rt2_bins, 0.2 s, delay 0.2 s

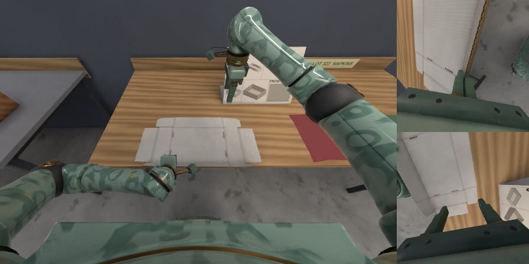R 574 -119 233, 0 2 -100, 100 -1 0, 71. L 344 102 43, 56 0 -83, -83 1 -56, 2. Base. Head 0 54. Camera 136 0 571, 58 0 -81, 0 -100 0

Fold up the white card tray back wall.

0 129 129 106 128 128 127 128 130 127 130 128 147 128 255 128 128 128 128 128
